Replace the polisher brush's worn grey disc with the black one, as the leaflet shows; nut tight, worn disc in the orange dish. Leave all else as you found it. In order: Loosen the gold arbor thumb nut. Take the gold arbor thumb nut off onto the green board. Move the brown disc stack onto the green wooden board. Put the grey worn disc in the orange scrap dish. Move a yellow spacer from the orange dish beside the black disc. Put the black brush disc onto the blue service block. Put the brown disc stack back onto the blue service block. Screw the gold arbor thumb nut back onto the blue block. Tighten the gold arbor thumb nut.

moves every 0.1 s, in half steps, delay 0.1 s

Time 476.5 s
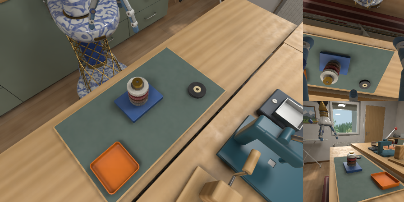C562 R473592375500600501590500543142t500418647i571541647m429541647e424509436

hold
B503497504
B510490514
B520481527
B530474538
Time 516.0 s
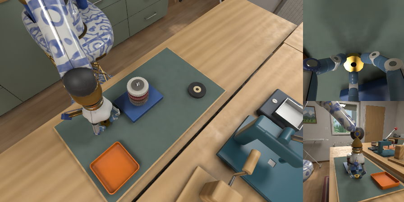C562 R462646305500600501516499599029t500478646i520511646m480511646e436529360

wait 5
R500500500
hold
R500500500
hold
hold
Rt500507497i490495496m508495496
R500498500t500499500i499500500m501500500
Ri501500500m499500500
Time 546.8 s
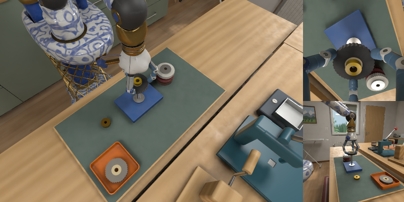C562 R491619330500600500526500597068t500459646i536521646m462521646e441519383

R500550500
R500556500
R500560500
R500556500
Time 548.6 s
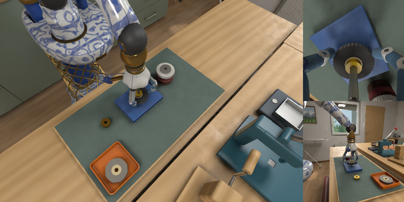C562 R491635330500600500526500597074t500456646i538523646m460523647e447523378

R500400500t500494500i506503500m496503499
R502402501
R506418507
R515436516
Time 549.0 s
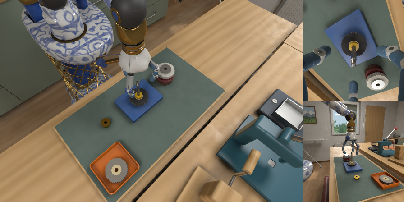C562 R491615330501600500526500597089t500448646i545526646m454526646e440518384

R530462533
R546482549
R560506563
R567524572
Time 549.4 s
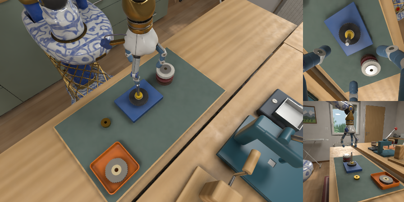C562 R497605337500600500526500597089t500448646i546527646m454527646e439516387

R569540573
R566550569
R555562559e547522511
R544570547
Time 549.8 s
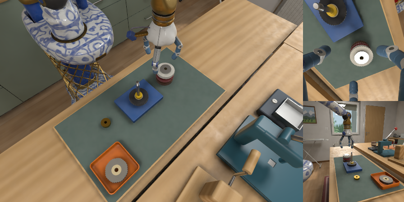C562 R512613352499600500526500597089t500448646i546527646m454527646e447519390

R526562529
R510548512
R501526503
hold
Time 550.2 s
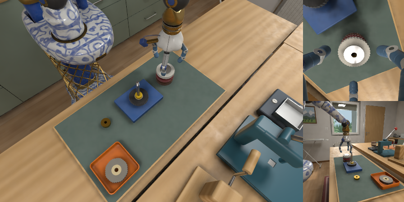C562 R518626359499600500526500597089t500448646i546527646m454527646e455523390

hold
R500498500
R500502500
R500514500
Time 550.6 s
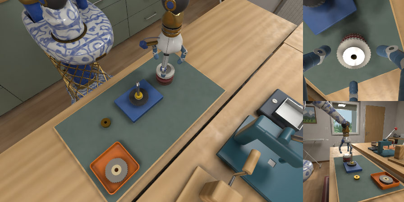C562 R518627359500600500526500597089t500448646i546527646m454527646e455524390

R499530502
R500546500
R500558500
R500562500
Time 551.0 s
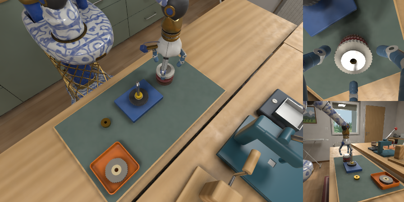C562 R518633359500600500526500597089t500448646i546527646m454527646e457526389

R499558502
R499544502
R500530500
R500514500
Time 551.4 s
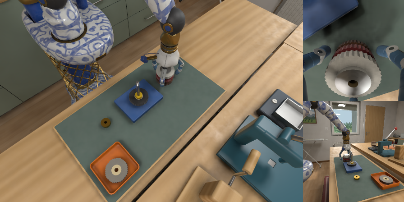C562 R518645359500600500526500597089t500448646i546527646m454527646e462530386

hold
hold
hold
R500500500500504500500t500503500i497498500m503498500
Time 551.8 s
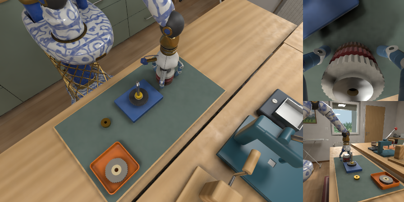C562 R518647359500600500526500597089t500448646i546527646m454527646e463531386

R498500499500506500500t500509500i493496500m508495500
Rt500501500i498499500m502499500
Rt500506500i492495500m508495500
Rt500502500i498499500m502499500
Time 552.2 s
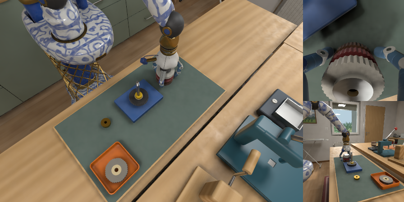C562 R518647359500600500528500596079t500453647i541524646m459524646e463531386

Rt500505500i496497500m504498500
Ri497498500m503498500
Rt500509499i487493498m512493498
Rt500516496i479488494m521488494
R500496500t500518495i477487493m523487493
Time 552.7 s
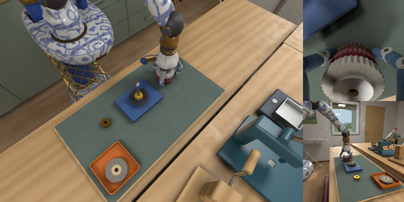C562 R518647359500600500528500596071t500456647i537522647m462522646e463531386

R500482500
R500464500t500517496
R498448499
R496436494
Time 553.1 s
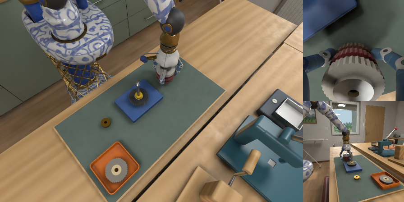C562 R518644359500600500528500596069t500458646i536522646m463521646e461529387

R490424488
R485418482
R478420474
R470424467
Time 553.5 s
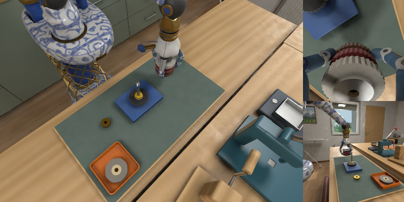C562 R516626356500600500528500596069t500458646i536522646m463521646e452522389

R462430460e464478506
R457438454e469482503
R451446448
R449454442
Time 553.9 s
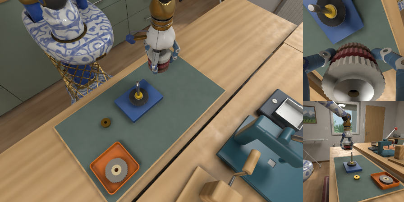C562 R509613349500600500528500596069t500458646i536522646m463521646e446518390

R450462445
R454472451
R462486458
R468498465
